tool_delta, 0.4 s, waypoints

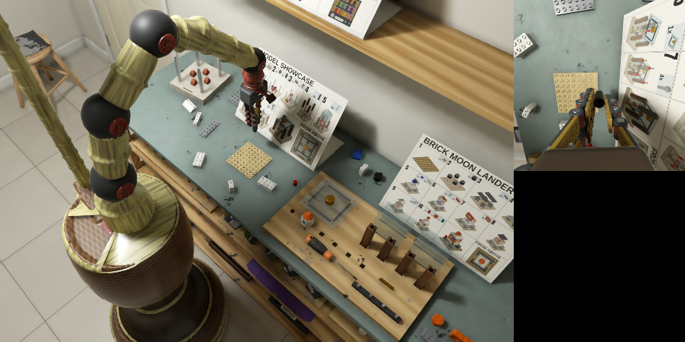R -18 1156 1064, 1 100 -1, 65 1 76, 16. Base. Camera 1298, -1 81 59, 100 1 0

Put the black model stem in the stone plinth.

R643559493499501496492 B500500500
